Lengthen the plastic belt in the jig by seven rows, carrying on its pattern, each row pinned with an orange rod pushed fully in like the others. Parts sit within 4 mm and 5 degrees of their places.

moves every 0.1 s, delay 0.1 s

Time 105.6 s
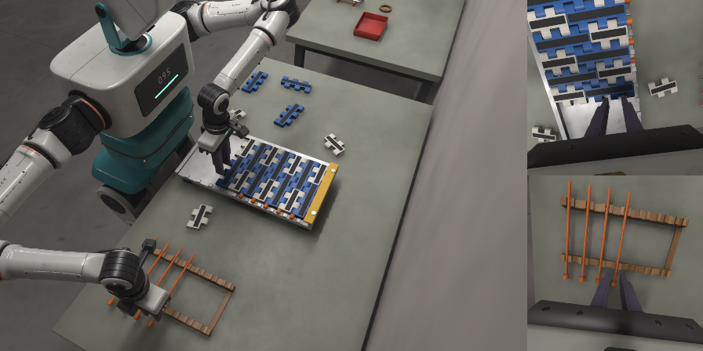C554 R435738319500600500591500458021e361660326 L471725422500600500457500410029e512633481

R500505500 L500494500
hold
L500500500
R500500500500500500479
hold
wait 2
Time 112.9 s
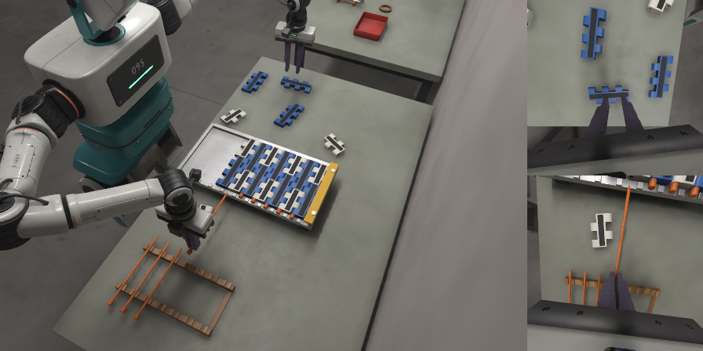C554 R455731362500600500590500457004e389646333 L529728539499600500405500531029e467659581

L508514511500505500500
L503510503
L501506500501500499500
hold
hold
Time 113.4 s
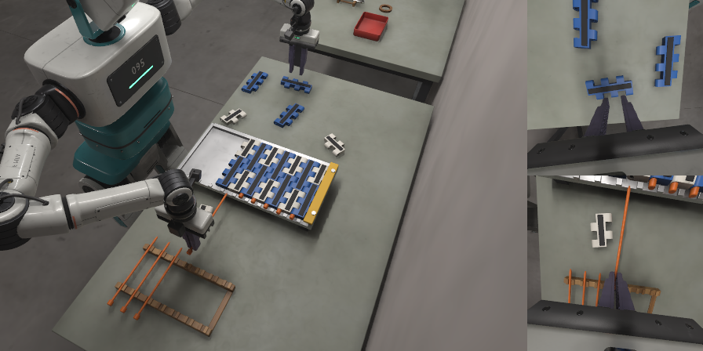C554 R455731362500600500590500457004e389646333 L532734543500600500407500536029e467659581

hold
R501500501 L500506499
R503500503 L500514500
R504500507 L500519500500499500500
R504500510 L500520500
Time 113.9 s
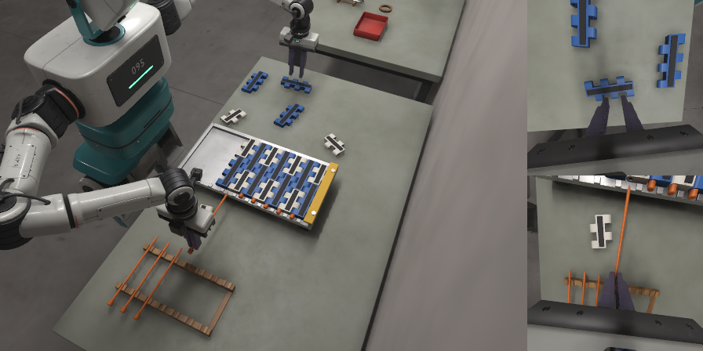C554 R456731364500600500590500457004e390646333 L532739543500600500407500536029e468660581

R505500511 L500516500
R505500509 L500511500
R503500505
L500501500
hold
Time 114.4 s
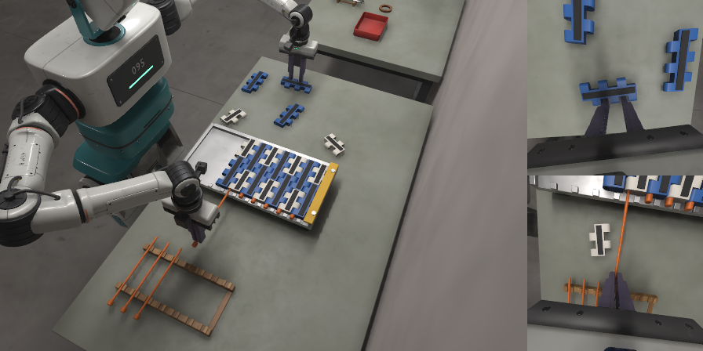C554 R458731368500600500590500457004e393645334 L532744543500600500407500535029e469660580

L500500500500500500471
hold
hold
hold
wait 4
R503500507 L498492498500499500500
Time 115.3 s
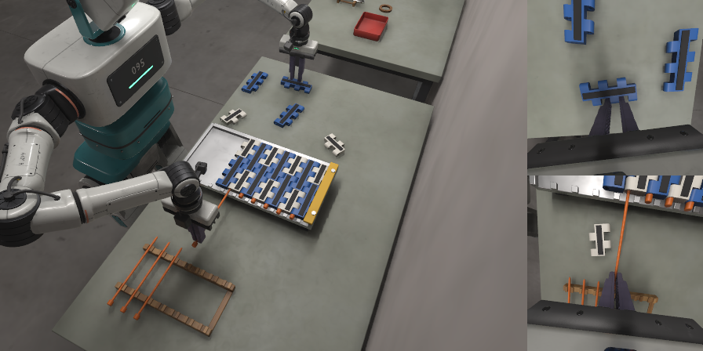C554 R458731368500600500590500457004e393645334 L532744543500600500407500535019e469660580

R506500514 L496484493500497500500
R510500521 L489480482500492500500
R513500526 L481480471500488500500
R515500529 L476484464500484500500
R515500530e526495513 L473488460499482501500
